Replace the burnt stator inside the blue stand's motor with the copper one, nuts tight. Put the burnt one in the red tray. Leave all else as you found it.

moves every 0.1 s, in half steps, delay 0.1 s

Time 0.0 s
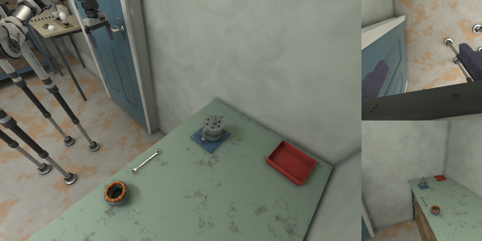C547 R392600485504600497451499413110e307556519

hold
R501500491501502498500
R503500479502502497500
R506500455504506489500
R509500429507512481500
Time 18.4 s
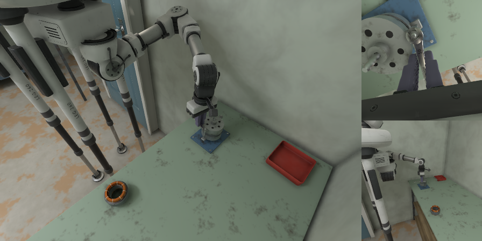C547 R520632367500600500417500445011e498560453

R490500489500462500500
R491500488500460500500
R491500488497460501500
R494500487497460501500
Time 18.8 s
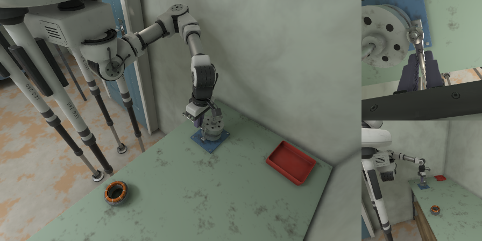C547 R518632365500600500434501425011e498558452

R494500487498460499500
R495500485498462499500
R496500486497462501500
R497500485497464501500
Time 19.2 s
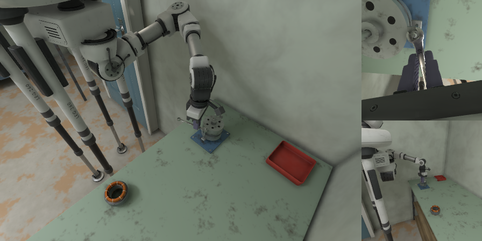C547 R517632363501600501458501409011e499556449

R499500486500464500500
R499500486500464500500
R500500484498464499500
R502500485498464499500
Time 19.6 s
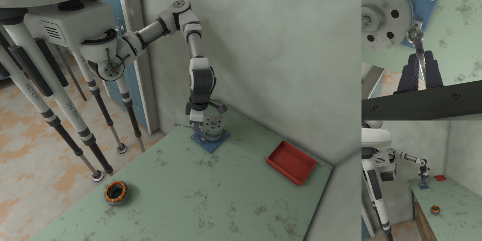C547 R516632360500600501489501401011e501553446

R503500488498470499500
R503500490498478499500
hold
R502500497
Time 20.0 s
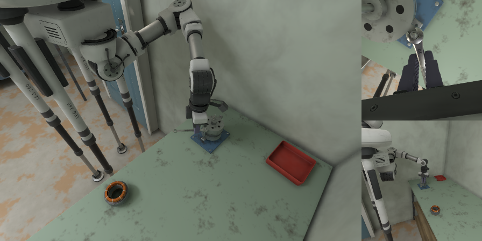C547 R516632358500600501510501401011e502552444

R502500497498500499500
hold
hold
R500498500499510502500
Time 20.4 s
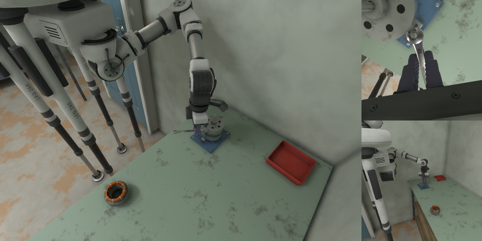C547 R516632358500600501511501401011e502552444

R496496502499516502500
R490486501498514499500
R485476503498510499500e494514518
R485472526500520500500e486532540
